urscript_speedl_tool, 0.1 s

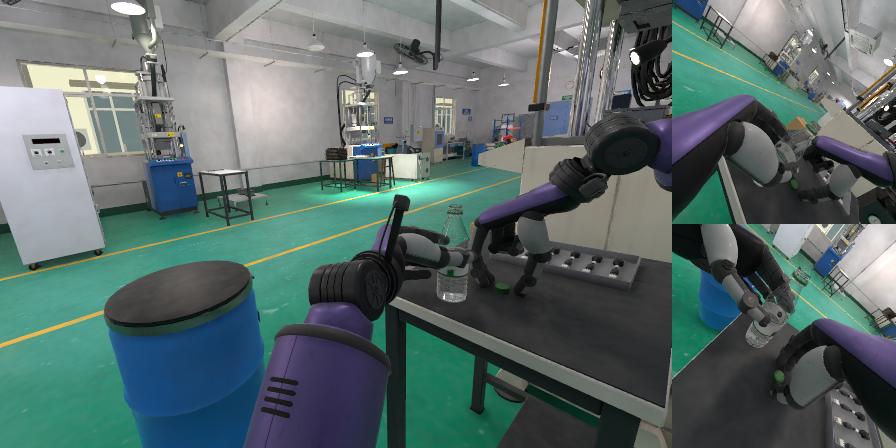R 365 332 631, 0 100 0, -63 0 78, 48, tips 26 45 217, 41 119 219, 11 119 219, -17 71 115, -37 68 105. L 237 244 618, 92 23 31, 32 1 -95, 56, tips 27 -40 217, 37 -122 219, 7 -122 219, -22 -121 213, -48 -120 191. Camera 1158, -2 27 96, 100 6 0

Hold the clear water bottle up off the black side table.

speedl(in_tool([-0.001, -0.009, 0.001, 0.00, 0.00, 0.00]), a=5) # right
rq_move(183) # right
set_thumb([0.000, 0.000, 0.000]) # right
set_index([0.000, 0.000, 0.000]) # right
set_middle([0.000, 0.000, 0.000]) # right
set_ring([0.000, 0.000, 0.000]) # right
set_little([0.000, 0.000, 0.000]) # right
speedl(in_tool([0.000, 0.000, 0.000, 0.00, 0.00, 0.00]), a=5) # left
rq_move(193) # left
set_thumb([0.000, 0.000, 0.000]) # left
set_index([0.000, 0.000, 0.000]) # left
set_middle([0.000, 0.000, 0.000]) # left
set_ring([0.000, 0.000, 0.000]) # left
set_little([0.000, 0.000, 0.000]) # left
